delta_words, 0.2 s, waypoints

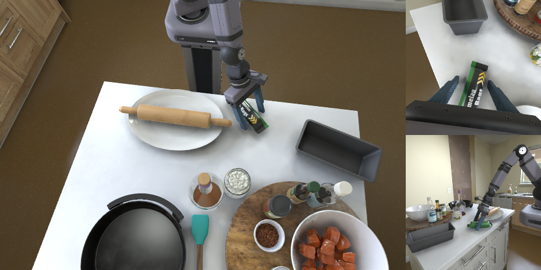R 145 787 391, 32 89 -32, -71 0 -70, 86. Camera 807, -4 92 38, 100 5 0

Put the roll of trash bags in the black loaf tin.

R left 15 away 21 cw 9
